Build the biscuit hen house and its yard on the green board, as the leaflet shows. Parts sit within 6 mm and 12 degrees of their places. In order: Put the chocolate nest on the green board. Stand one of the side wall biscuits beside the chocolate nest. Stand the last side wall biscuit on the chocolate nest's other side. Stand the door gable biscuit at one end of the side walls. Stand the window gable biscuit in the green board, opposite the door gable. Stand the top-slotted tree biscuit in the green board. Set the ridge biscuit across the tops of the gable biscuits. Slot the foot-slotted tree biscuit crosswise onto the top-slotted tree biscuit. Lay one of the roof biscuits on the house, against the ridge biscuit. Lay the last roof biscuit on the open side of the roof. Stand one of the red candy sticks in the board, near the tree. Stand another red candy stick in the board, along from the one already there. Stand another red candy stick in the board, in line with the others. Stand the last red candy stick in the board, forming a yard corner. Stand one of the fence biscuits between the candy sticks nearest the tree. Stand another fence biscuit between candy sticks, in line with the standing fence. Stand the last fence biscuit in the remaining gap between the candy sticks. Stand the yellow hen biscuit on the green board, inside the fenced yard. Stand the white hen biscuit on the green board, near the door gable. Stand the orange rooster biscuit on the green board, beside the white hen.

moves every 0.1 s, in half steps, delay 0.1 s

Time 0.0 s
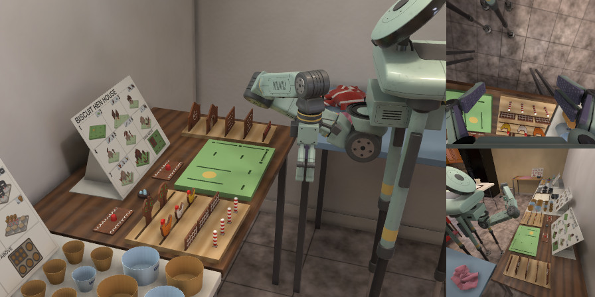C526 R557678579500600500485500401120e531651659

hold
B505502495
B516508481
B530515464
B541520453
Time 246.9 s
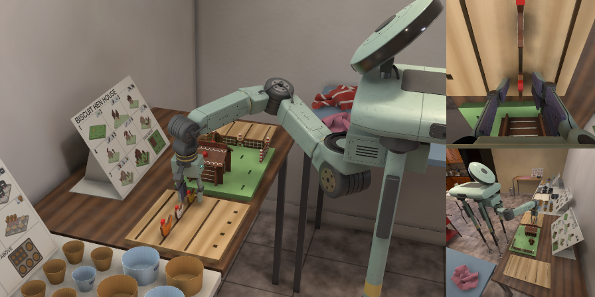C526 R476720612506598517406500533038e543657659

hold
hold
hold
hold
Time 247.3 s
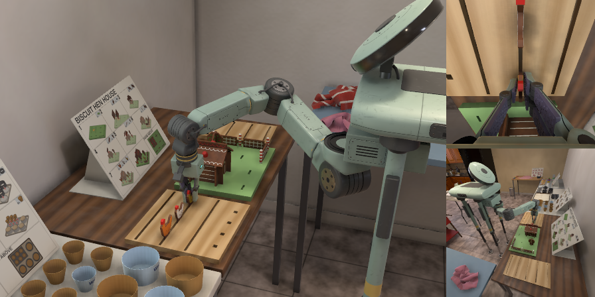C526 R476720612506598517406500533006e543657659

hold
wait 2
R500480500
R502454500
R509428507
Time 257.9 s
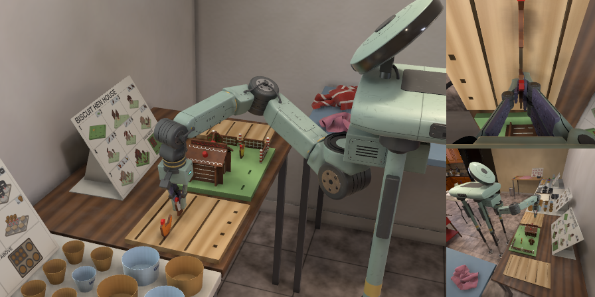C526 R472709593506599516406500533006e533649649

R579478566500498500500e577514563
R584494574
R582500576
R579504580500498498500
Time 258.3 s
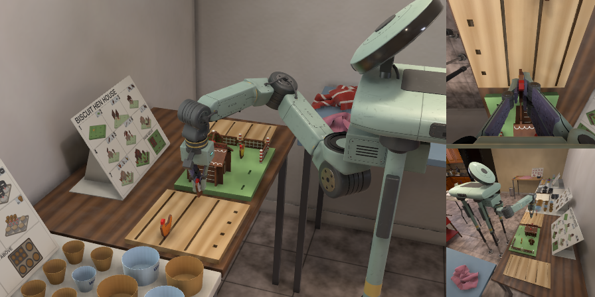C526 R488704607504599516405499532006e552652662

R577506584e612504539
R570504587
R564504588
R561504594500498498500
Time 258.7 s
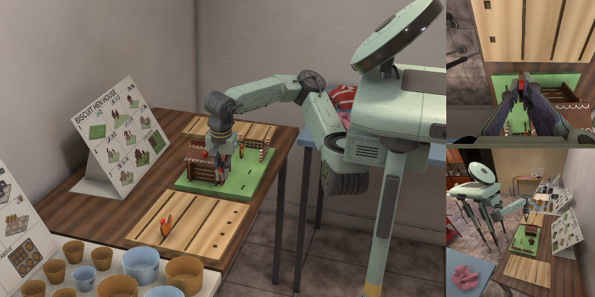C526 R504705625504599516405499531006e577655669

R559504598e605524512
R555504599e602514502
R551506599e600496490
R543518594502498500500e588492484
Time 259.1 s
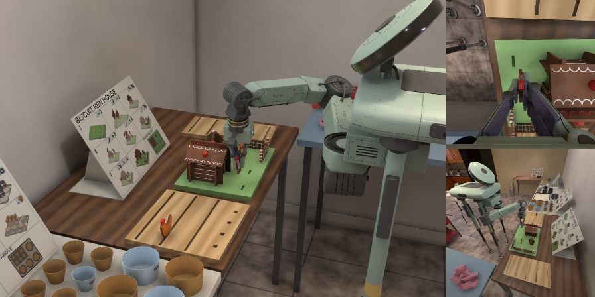C526 R517706646504599516405499531006e599658670

R538530585e570508488
R524540555
R509544523
R502528504
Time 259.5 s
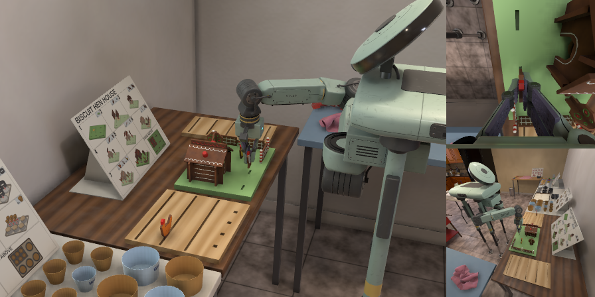C526 R524713661504599516405499530006e609662669

R500510500
hold
R500500500
hold
R500502500
R500504500500498500500
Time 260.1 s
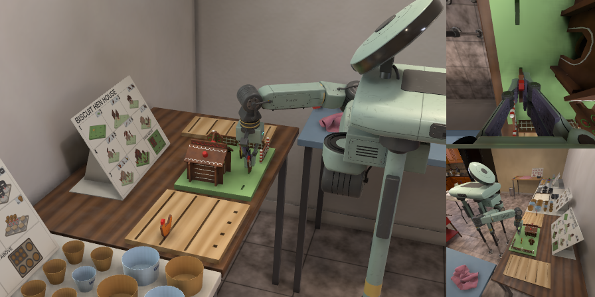C526 R524716661504598517405499530006e609662669

R500504500
R500504500
R500508500
R500510500
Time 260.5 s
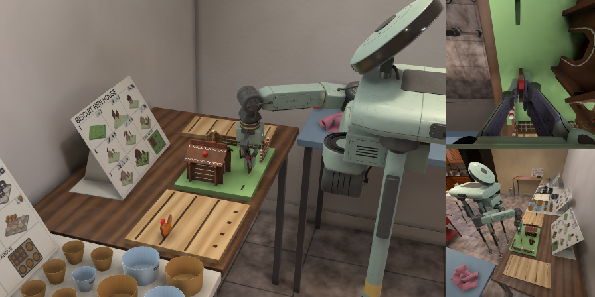C526 R524717661504598517404499529006e609663669

R500510500
R500510500
R500510500
R500508500
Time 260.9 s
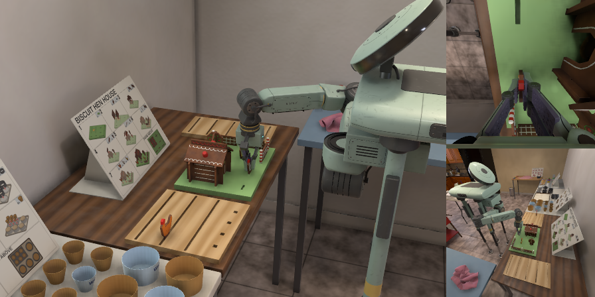C526 R524719661504598517404499529006e609664669

hold
hold
R500502500500500500504
hold
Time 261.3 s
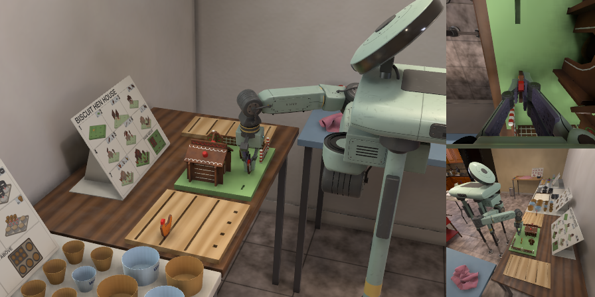C526 R524719661504598517404499529006e609664670

hold
hold
hold
hold
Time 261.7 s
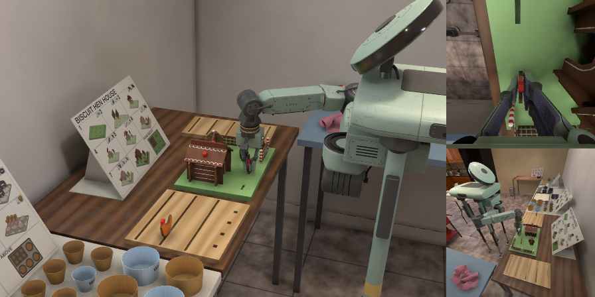C526 R524720661504598517404499529010e609664670

hold
hold
R500476500500500500503
R500448500500500500506
R498422500
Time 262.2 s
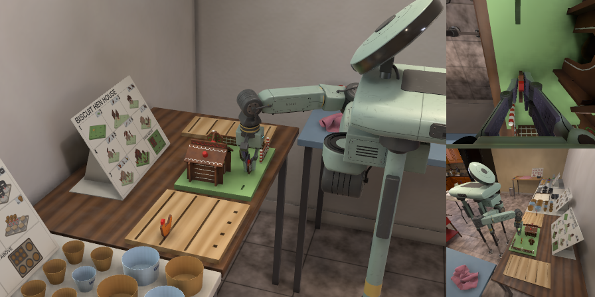C526 R524716661504598517404499529012e609662669

R497410494500500500504
R489410471
R480420445500500500503
R471440422e444464497
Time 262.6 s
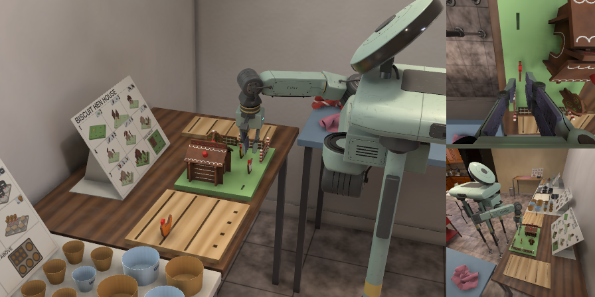C526 R522698657504598517404498529019e605652666

R464458409500502500523e429474502
R461476405e419480501
R461486405498502498500e416478494
R457488404e410478491
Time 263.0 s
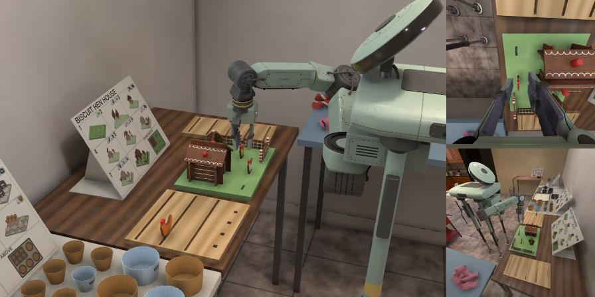C526 R514689638504598517405498530036e589647666

R453490404e407474483
R449494405e408472475
R446498409500502500500e396494478
R442500411e392500473
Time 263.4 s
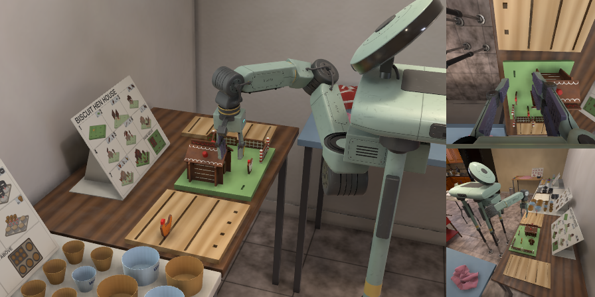C526 R505687619505598517405499530045e574642663

R438504412e398494462
R436506414e394508459
R433508418498502502500e397514454
R429512419e408506445
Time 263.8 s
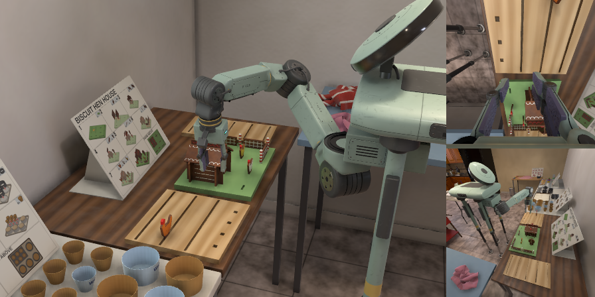C526 R490688598506598517405500531045e544643652

R428514423
R426516425500500500500
R426520429
R426528431500502502500
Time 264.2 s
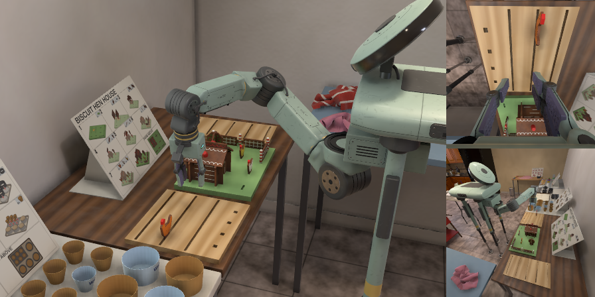C526 R475691581507598517405501532045e526643637

R433536440
R449544458
R471548476
R487532492
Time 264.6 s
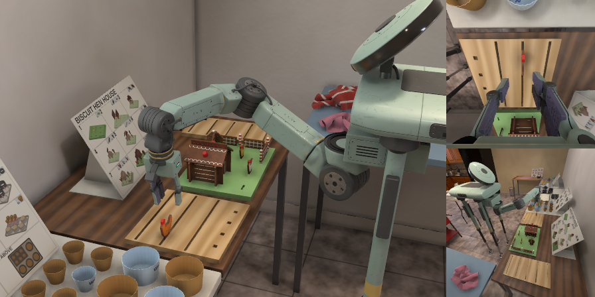C526 R462699570507598517406501533045e516648628

hold
hold
hold
R500526500
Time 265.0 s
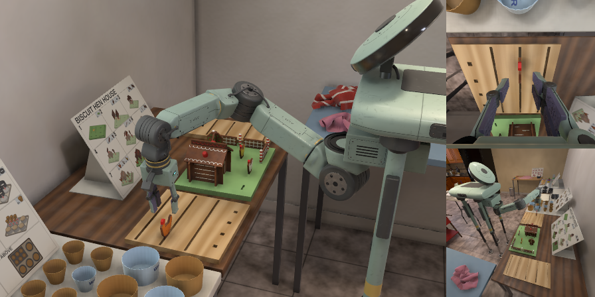C526 R461702569506598517406500533045e516649628

R500552500
R500566500
R502562500
R502552500
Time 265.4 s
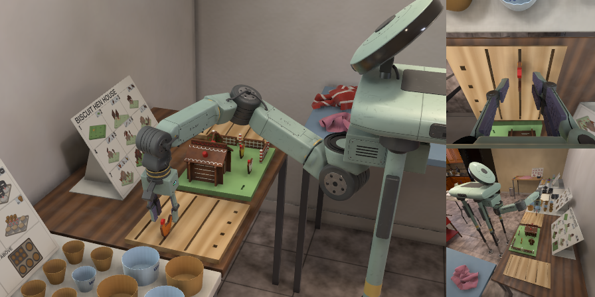C526 R461711569506598517406500533045e515653629

R502538500
R500520500
R500506500
hold
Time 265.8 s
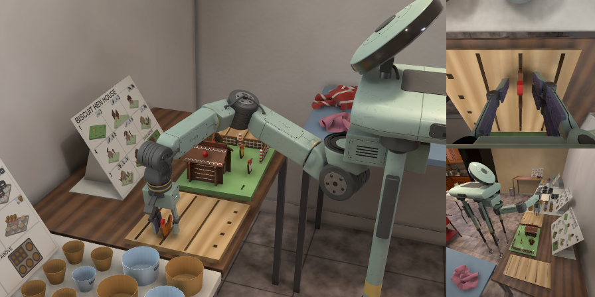C526 R462719569506598517406500533045e513656630

R500500500500500500463
hold
hold
hold
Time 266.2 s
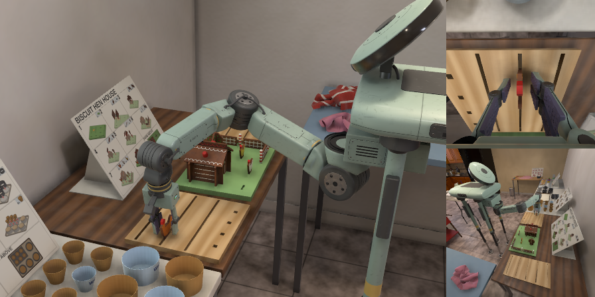C526 R462719569506598517406500533031e513656630

hold
hold
hold
hold
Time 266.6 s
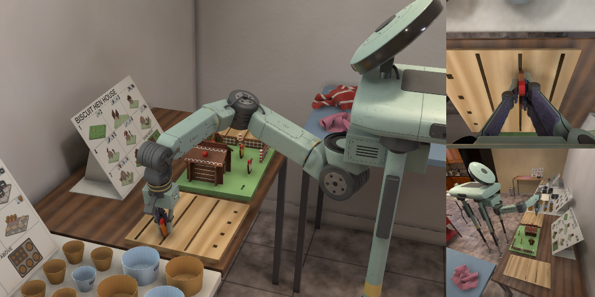C526 R462719569506598517406500533006e513656630

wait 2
R502478500
R504456504500502500500
R512444516500506500500
R521450525500514500500
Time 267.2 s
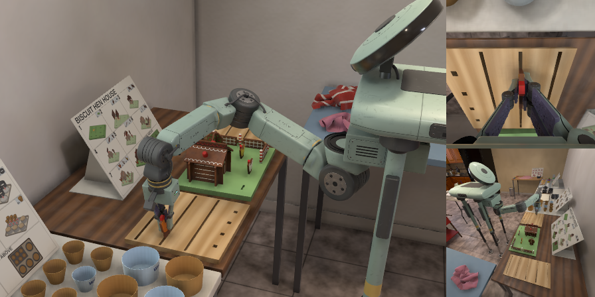C526 R462715569506598517406500534006e514654630

R522468523500524500500
R516482520500534500500
R512490516500538500500
R514490518500538500500
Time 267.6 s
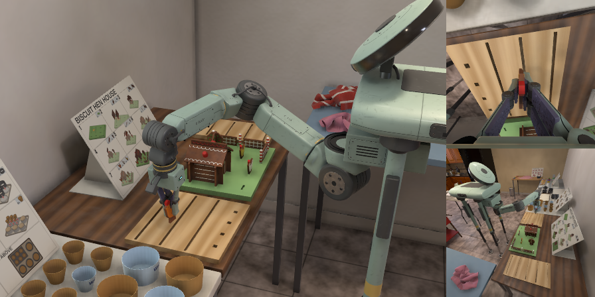C526 R466707575509599515415500552006e520649634

R520490522500536500500e518496520
R523490525500536498500e515514528
R523492527500538498500e517514530
R523494527500538500500
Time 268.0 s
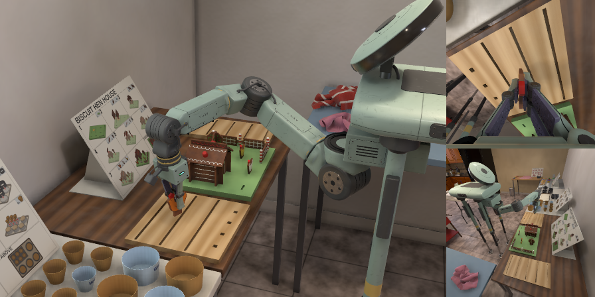C526 R471705579513598512432500574006e524650640

R523492527500538500500
R523492527500538500500
R523492527500536498500
R523494527500536498500e525506527
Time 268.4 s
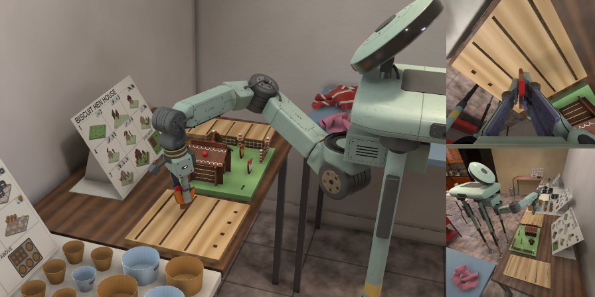C526 R476703585515599508456500590006e531647645

R523494527500536500500e523520531
R523496527500538500500e527512529
R523496527500538498500
R523496527500536498500
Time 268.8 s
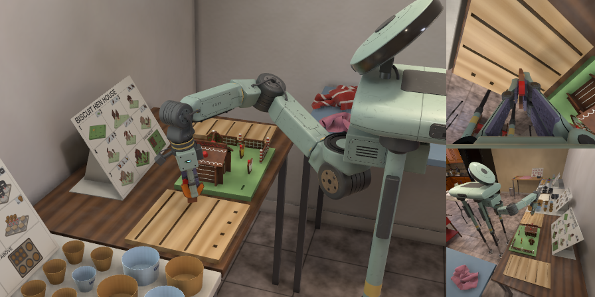C526 R480702590517599504480500598006e535650650

R523496529500536500500
R523496527500538500500e535506526
R523496527500538500500e529522530
R523498527500538498500e533514526
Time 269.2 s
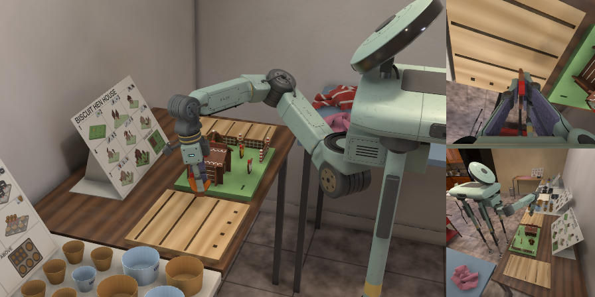C526 R486701597517599498511500599006e545650657

R523498527500536498500e538500521
R523498527500538500500
R521500527500536500500
R521500527500536500500e538510521
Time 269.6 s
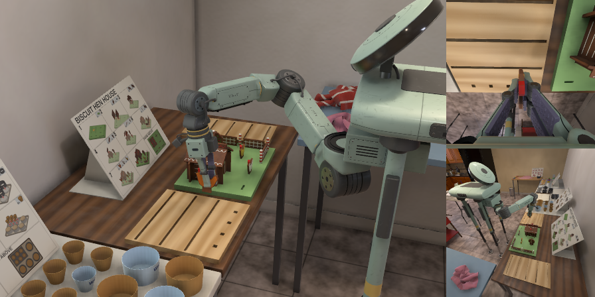C526 R491701603516599494539500592006e554649661

R523500527500536500500e533526524
R523502529500538498500e540516521
R521502527500538498500e545498513
R523502527500538500500e549492510
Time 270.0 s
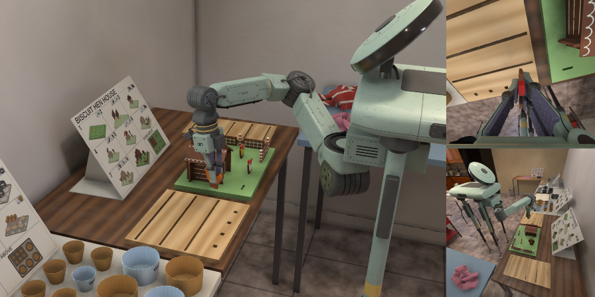C526 R496701609514598489563500578006e563652666

R525502527500536500500e551494510
R523502527500536500500
R521502527500536500500e545504509
R521504527500536500500e538526517
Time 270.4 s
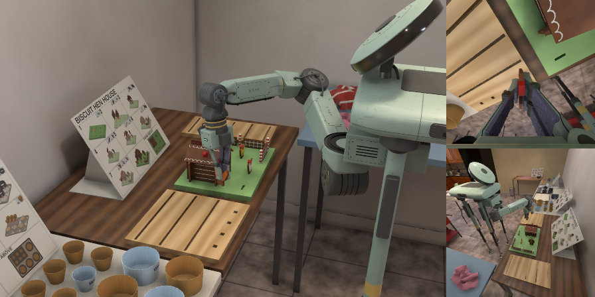C526 R501701615510599486582500557006e574652668

R521506527500536498500e539524515
R523506529500538498500e545508507
R523504527500538500500
R523504527500536500500
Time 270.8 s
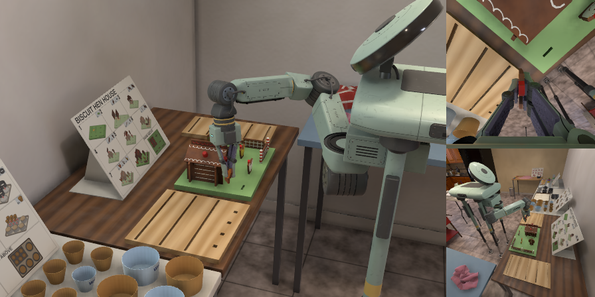C526 R506703621506598484595499532006e584655670

R523506529500536500500
R521508527500536500500
R519506524500538500500e543504497
R516506520500538500500e532524506
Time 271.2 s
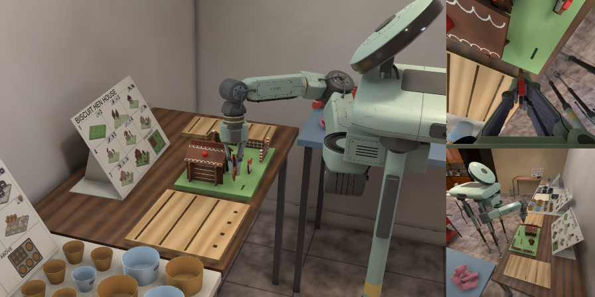C526 R511704626501598483600500505006e595654669

R512508516500536500500e528522505
R512510516500536500500e530506498
R518520520500530498500
R523532527500522498500
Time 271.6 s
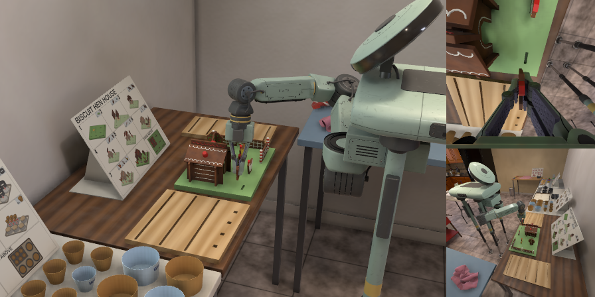C526 R514706630496598483597500478006e602657669

R518542522500512500500
R509542511
R502528504
hold
